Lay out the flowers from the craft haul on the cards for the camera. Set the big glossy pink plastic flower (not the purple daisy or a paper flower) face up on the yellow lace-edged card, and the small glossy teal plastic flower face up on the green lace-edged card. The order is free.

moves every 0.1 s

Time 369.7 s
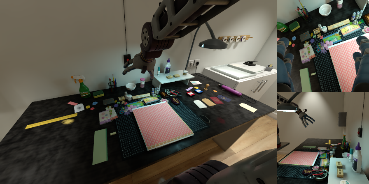C534 R496555373479573565597523506126t518426647i518574647m482574647r482426647e537472249

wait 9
R500501501
R498506504499499499500t500504500i500496500m500496500r500504500
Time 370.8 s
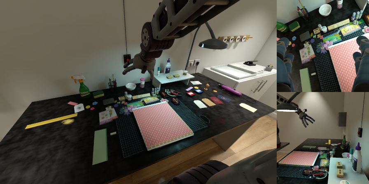C534 R496555373479573565597523506126t518426647i518574647m482574647r482426647e537472249

R495512508497497497500t500507500i500493500m500493500r500507500
R492520513496494495500t500510500i500490500m500490500r500510500
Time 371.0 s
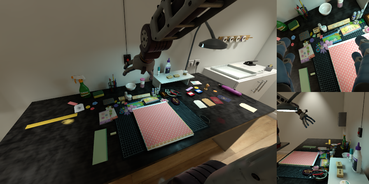C534 R495558374479574564598521507123t518430647i518570647m482570647r482430647e536472253

R489526517495492493500t500510500i500490500m500490500r500510500
R486535523494489490500t500509500i500490500m500490500r500510500
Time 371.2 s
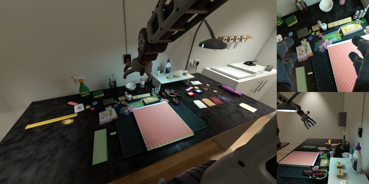C534 R493563378479578560598517512110t518437647i518563647m482563647r482437647e534472260

R483540527493485487500t500507500i500490500m500490500r500510500
R482546529493481486500t500505500i500489500m500489500r500511500
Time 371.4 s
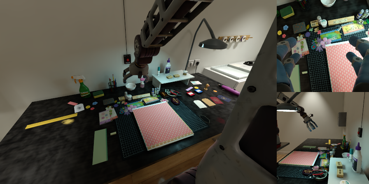C534 R490572383481582554597508522099t518442647i518557647m482557647r482443647e530473272

R482548528493479486500t500505500i500489500m500489500r500511500
R484550527494477487500t500506500i500489499m500489499r500511499
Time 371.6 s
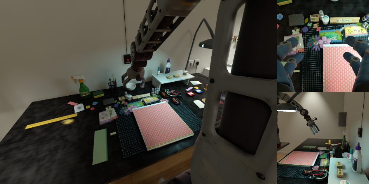C534 R486582389482587546593500536089t518445647i518551647m482551647r482449647e525475285

R485552524494476487500t500507499i500489494m500489494r500511494
R488554521494476488500t500508499i500496498m500496498r500504498
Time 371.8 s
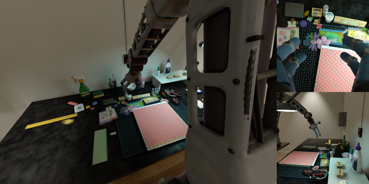C534 R483593394483590539585494552078t518449647i518543645m482543645r482457645e520480297

R489555518493477490500t500509498i500497496m500497496r500503496
R492554514493479492500t500505497i500499500m500499500r500501500
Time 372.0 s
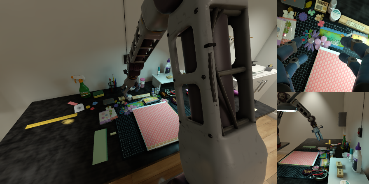C534 R481604397484594531575490566071t518455646i518542644m482542644r482458644e516486308

R493553511494481493500t500503501i500488496m500488496r500512496
R495545508495485495500t500501499i500499499m500499499r500501499
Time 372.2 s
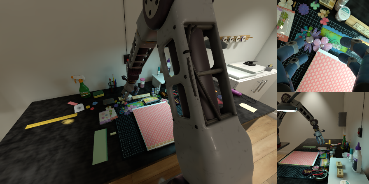C534 R479616399485596525564490576065t518457645i518538642m482538642r482462642e513492318

R496537507496489497500t500505499i500498500m500498500r500502500
R498527505497493498500t500512496i500492499m500492499r500508499
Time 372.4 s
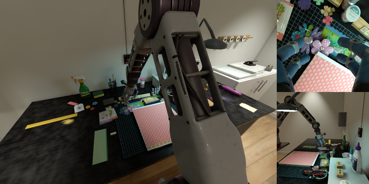C534 R479624401486597520557491582062t518459644i518537642m482537642r482463642e511497324

R498520503498496499500t500501497i500503500m500503500r500497500
R499510502
